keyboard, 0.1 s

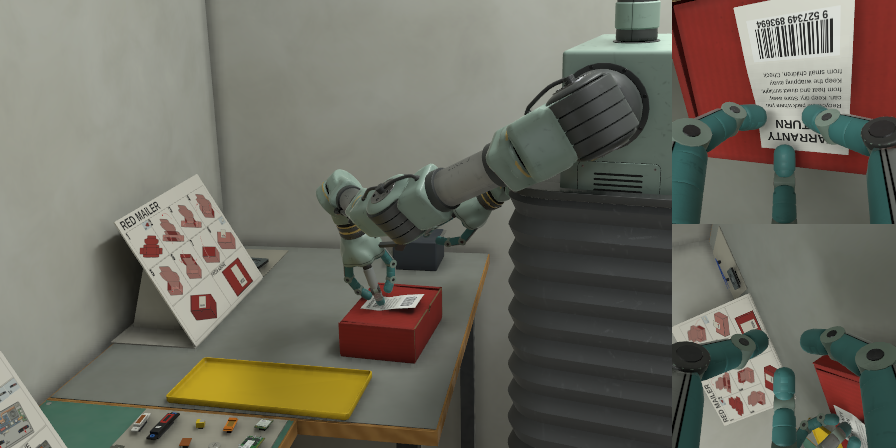R 187 571 1880, -67 58 46, -2 61 -79, 29, tips 0 -22 147, 20 11 147, -19 11 146. L 54 648 1721, 28 94 19, 9 17 -98, 31, tips 0 24 147, 20 -12 147, -20 -11 146. Base. Camera 1520, -1 28 96, 100 5 0

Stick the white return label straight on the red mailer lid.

R> f1 s1 L> z7
